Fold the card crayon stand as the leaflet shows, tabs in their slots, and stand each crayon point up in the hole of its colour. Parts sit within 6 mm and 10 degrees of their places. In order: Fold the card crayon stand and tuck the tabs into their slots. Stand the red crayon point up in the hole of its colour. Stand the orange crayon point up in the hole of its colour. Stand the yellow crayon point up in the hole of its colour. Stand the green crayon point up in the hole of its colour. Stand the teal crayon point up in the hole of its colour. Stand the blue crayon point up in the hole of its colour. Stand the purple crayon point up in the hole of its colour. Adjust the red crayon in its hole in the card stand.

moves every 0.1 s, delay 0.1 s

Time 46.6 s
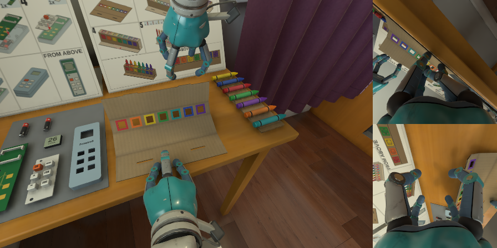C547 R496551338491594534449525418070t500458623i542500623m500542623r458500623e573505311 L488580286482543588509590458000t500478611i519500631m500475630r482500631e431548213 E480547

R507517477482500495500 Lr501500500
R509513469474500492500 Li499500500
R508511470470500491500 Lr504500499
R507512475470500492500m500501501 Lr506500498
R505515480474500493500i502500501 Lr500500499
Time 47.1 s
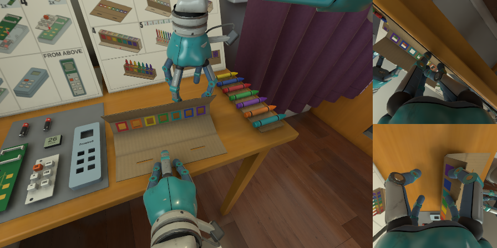C547 R500560325501600499450500413070t500458623i541500623m500542623r458500623e570509309 L488580286482543588509590458000t500478611i519500631m500475630r483500631e431548213 E480547

R504519484479500494500 Lr504500499
R503521489483500495500 Lr500500499
R503521491487500497500m500501500 Li499500499
R503518492494500498500i501500500m500501500
R503514492 Li498500499r502500499
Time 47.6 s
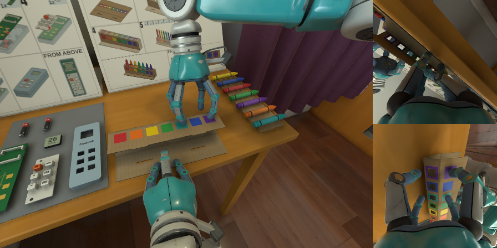C547 R502570316510592461449471419071t500458623i543500623m500542623r458500623e562513306 L488580286482543589509590458000t500478611i519500631m500475630r482500630e431548213 E480547

R502508494503500501500 Li497500499r499500501
R502504495504500502500
hold
Rm500499500 Lr501500500
Ri499500500 Li497500499
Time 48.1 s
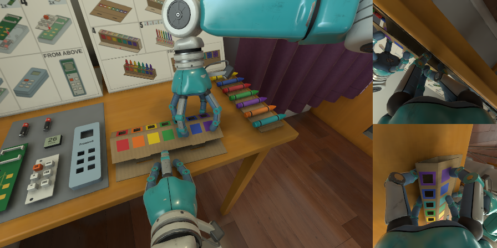C547 R503575313510592463449473418072t500457623i544500623m500543623r458500623e564516305 L488580286482543588508590458000t500478611i519500630m500475630r482500631e431548213 E480547

hold
hold
Ri498500500 Li497500500
Lr500500499
R500500502m500498500 Li497500500
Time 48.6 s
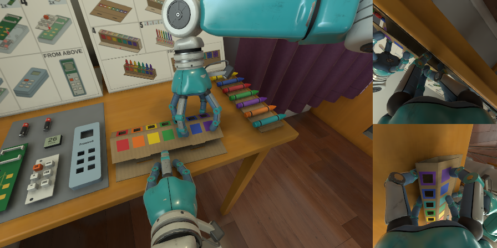C547 R503575313510592463449473418072t500457623i544500623m500543623r458500623e564516305 L488580286482543588508590458000t500478611i518500630m500475630r483500631e431548213 E480547

Li498500500
Ri497500500 Li499500500r502500500
Lr501500500
Lr502500500
R500500500501500500500 Li501500500
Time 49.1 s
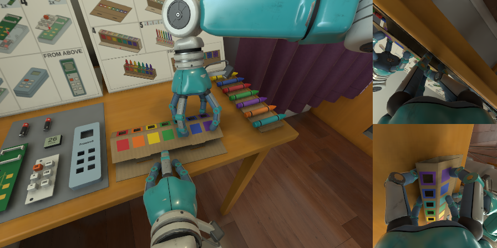C547 R503575313510592463449473418072t500457623i544500623m500543623r458500623e564516305 L488580286482543589509590458000t500478611i517500631m500475630r482500630e431548213 E480547

R500500498504501501500i496500500 Lr502500500
R501500496509501502500i496500499m500498499 Lr501500500
R502501494515500504500
R503501491520500505500t500501500
R503499491524500507500m500499500
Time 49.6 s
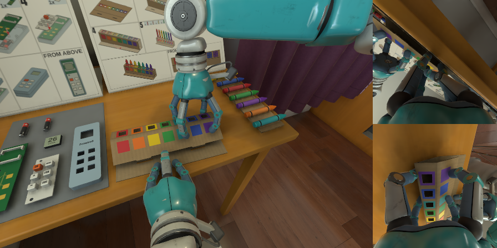C547 R503575312508596472449480416072t500457623i542500623m500542623r458500623e569517304 L488580286482543588509590458000t500478611i517500631m500475630r483500630e431548213 E480547

R503498492526500508500t500502499i499500500
R503497492527500508500m500501501
R503496491526501508500t500504500i500500501e515510489
R503499489526501507500t500502500i498500501m500499501r501500500e512514486
R503501489525501507500t500506500i493500501m500493500r508500499
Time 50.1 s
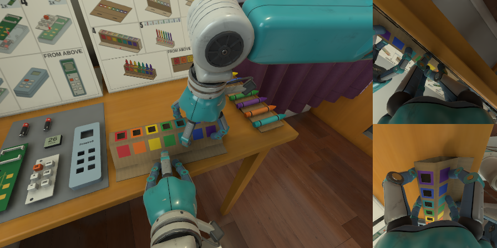C547 R504573309495598519451514414074t500454623i541500622m500542622r457500623e580520300 L488580286482543588509590458000t500478611i518500631m500475630r483500630e431548213 E480547

R503503491522501506500t500510499i486500499m500485499r514500498 Lr499500500
R502503493518501505500t500516498i479500496m500478496r521500496
R502503496514500504500t500514498m500480496
R501502498511500503500t500509499i488500498m500487498r512500498
R501503500t500507499i493500499m500492499r508500498 Lr500500501
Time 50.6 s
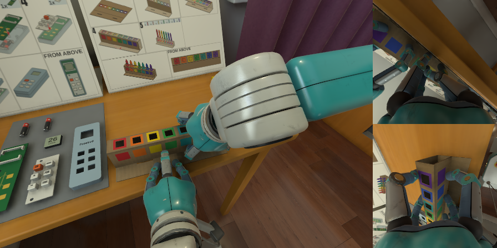C547 R505573304484582555447540425064t500459623i535500622m500536622r464500623e583525294 L488580286482543589508590458000t500478611i518500631m500475630r482500630e431548213 E480547

Rt500505499i496500500m500495500r505500499
Rt500504499i498500500m500497500r503500499
Rt500503500i500500501m500499501r502500500 Lr498500500
R500503501502500500500t500503500i501500501m500500501
Rt500502500i502500501m500501501r502500500 Li501500500
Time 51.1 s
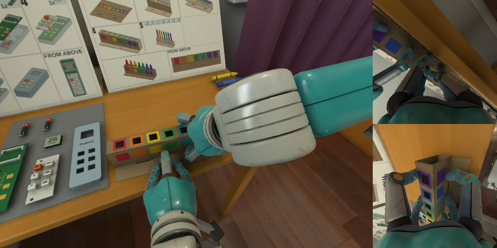C547 R506573304484579559446543427066t500457623i535500622m500536622r462500623e583526294 L488580286482543589508590458000t500478611i518500631m500475630r483500631e431548213 E480547

Rr502499499 Lr499500500
Rr501500499
hold
R500503500t500502500
R500504500r501500500 L498508499
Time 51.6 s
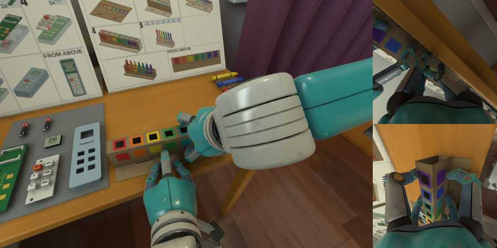C547 R505573304483578560446544428069t500457623i538500623m500539623r461500623e583526293 L488580286482543588508590458000t500478611i518500630m500475630r482500630e431548213 E480547

R500505500m499500500 L498503499497500499500
Rr501500500 L497497498497501499500
R501504500i499500500 L495487498496502499500r500500501
L493476498496503499500r499500500
L489471497494504499500i499500500e480497504
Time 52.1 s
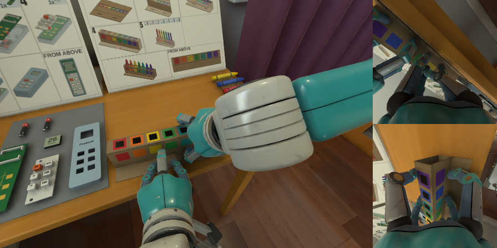C547 R505574304483578560446544428071t500456624i539500623m500540623r460500623e583526293 L486576285484547587508588454000t500478611i518500631m500475630r482500631e428548212 E480547

L484469498493505499500e476495506
L481474505494505499500
L479483512496503500500
L483494513498501500500
L488502511
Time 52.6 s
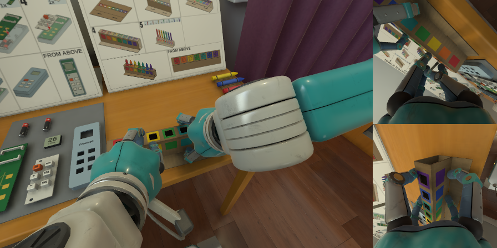C547 R505574304483578560446544428071t500455624i539500623m500540623r460500623e583526293 L477564288491556583506583445000t500478611i518500631m500475630r482500630e417545215 E480547

L494507506r501500500
L499508502500500500500
L500510499r500500501
L500513499i501500500r502500500
Lr501500500
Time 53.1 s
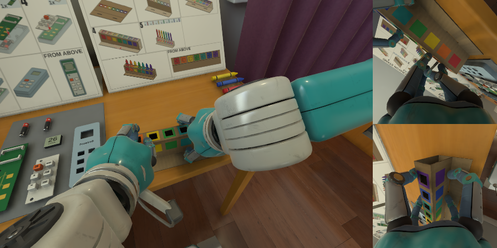C547 R505574304483578560446544428071t500455624i539500623m500540623r460500624e583527293 L475566290491554584506584446000t500478611i517500630m500475630r482500631e414544216 E480547

hold
L499509499
R501503500499500499500 L499504499r499500500
R501503501495500498500 L499500499e498498503
R500503501492500497500 L500496499r499500500
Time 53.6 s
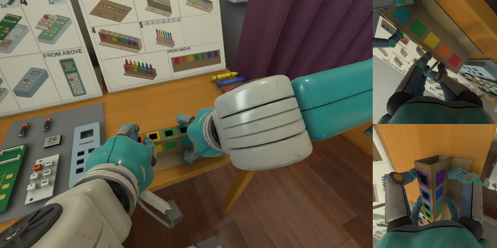C547 R505574304484579559446543427071t500455624i540500623m500540623r460500623e583526293 L475565290491555583506584446000t500478611i518500630m500475630r483500631e414544215 E480547

R500502502491500497500 L501494499
R500501502492500498500t500502500 L501494500
Rm500499500
R500500500499500499500 Lr501500500
hold
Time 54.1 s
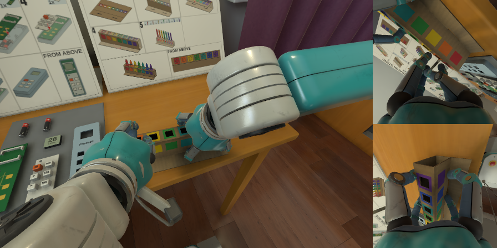C547 R505575304486586549448535423069t500457623i539500623m500539623r461500623e583525295 L475564290491556582506583444000t500478611i518500630m500475630r482500631e414544216 E480547

L500499499
hold
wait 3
R500496500496500499500 L499498497
R500491501491500498500 L498496494
R500483503486500496500i503500500m500503500r497500500 L496494489
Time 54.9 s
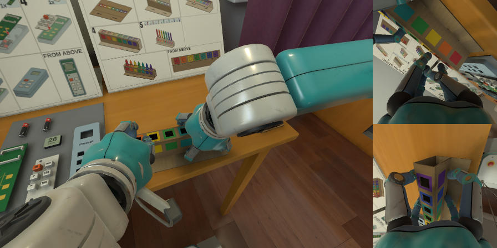C547 R505575304488588546448534422068t500457623i539500623m500539623r461500623e583524295 L474564289491556582506583444000t500478611i518500630m500475630r483500631e414544216 E480547

R501476504482500495500i504500500m500504500r496500500 L494494485
R502470507482500495500 L491495484
R506469511483499496500t500504500i495500500m500495500r505500500 L488496484
R514474521487498498500t500512500i488500500m500488500r512500500 L483499483e481497487
R523482532490498499500t500512500m500488500r512500500 L479502483e477495485
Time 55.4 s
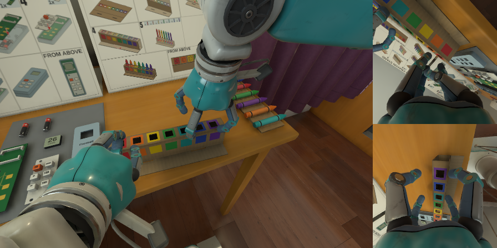C547 R506564306494598520450515415071t500458623i541500623m500542623r458500623e582516302 L471561283491556582506583444000t500478611i518500630m500475630r483500631e409544210 E480547

R530490542493497501500t500513500i488500500m500488500r512500500 L477503484e476493482
R534495548495497503500t500507498i491500498m500490498r510500498 L477504485e477492481
R536500549495497503500t500503500i498500500m500497500r503500500 L477504485e478491481
R535503548496497502500t500506498i493500498m500493498r508500498 L479504486e479491482
R533508546497497502500t500513495i483500494m500483493r517500493 L484503489e485492487
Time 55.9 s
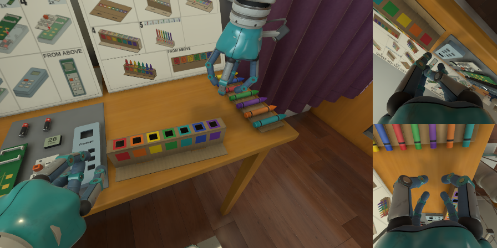C547 R521557327492600504454500411039t500474623i526500622m500526622r474500623e596505304 L459563274491556583506583445000t500478611i518500630m500475630r483500631e396540201 E480547

R531514543497498502500t500502499i497500499m500496499r504500499 L490501493
R529519539497498502500t500495502i505500502m500505502r494500502 L496500497
R525520535498498501500 L499500499
R519517526499498501500t500496502
R513514518499499501500m500503501
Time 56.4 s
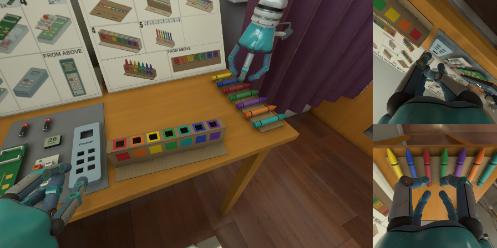C547 R540565352488599496458491410033t500476623i523500622m500523622r477500622e598503304 L453565270491556583506583445000t500478611i518500630m500475630r483500631e391537197 E480547

R507509509
R502504503
hold
hold
hold
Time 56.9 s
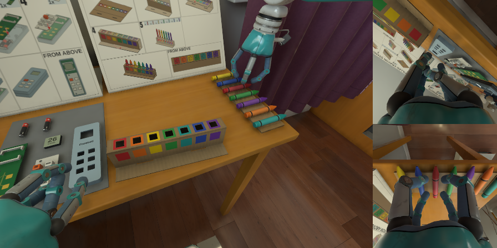C547 R544570357487599495459490409037t500474623i525500623m500525623r475500623e596504305 L453565270491556583506583445000t500478611i518500630m500475630r483500631e391537197 E480547

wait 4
R500498498
hold
hold
hold
R499502499
R498507498
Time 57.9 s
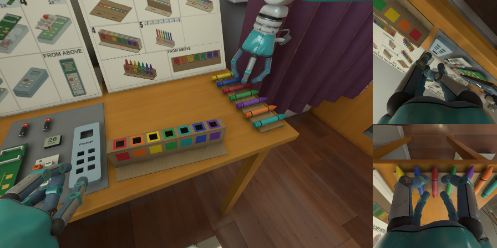C547 R544570357487599495459490409037t500474623i525500623m500525623r475500623e596504304 L453565270491556583506583445000t500478611i518500630m500475630r483500631e391537197 E480547

R498512497500501500500
R498514497t500505500i497500500m500496500r504500500
R499512498i496500500
R500508499t500506500m500495500r504500500
Rt500506500i496500500m500495500r505500500
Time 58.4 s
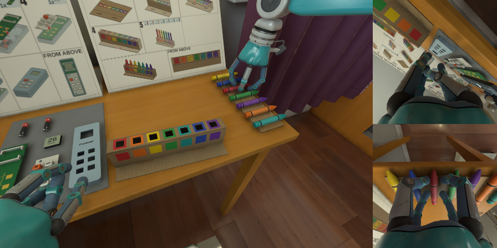C547 R543577356487599495458490410030t500479623i523500623m500522623r478500623e594507304 L453565270491556583506583445000t500478611i518500630m500475630r483500631e391537197 E480547

R500501499t500505500i496500500m500495500
Rt500505500i496500500m500495500r505500500
Rt500499500i496500500m500495500r505500500
Rt500499500i501500500m500501500r505500500
Rt500502499i499500499m500498499r501500499
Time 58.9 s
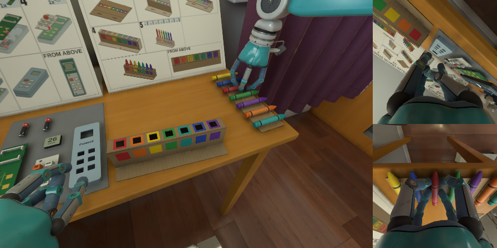C547 R543577357487599496458491410021t500483624i519500623m500518624r483500623e594508304 L453565270491556583506583445000t500478611i518500630m500475630r483500631e391537197 E480547

Rt500506498i494500498m500493497r505500497
Rt500509496i488500495m500488494r510500494
R500498498t500510496i486500494m500485493r513500494
R500493498
R500483499m500488494r511500495
R500475500
R500476500
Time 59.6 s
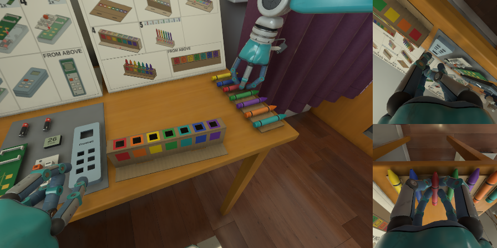C547 R543575356487599495458490410018t500485623i517500622m500516622r485500622e595506304 L453565270491556583506583445000t500478611i518500630m500475630r483500631e391537197 E480547

R500481500
R500489500
R500495499t500507496i492500496m500490495r509500495
Rt500505497i494500497m500492496r507500496
hold
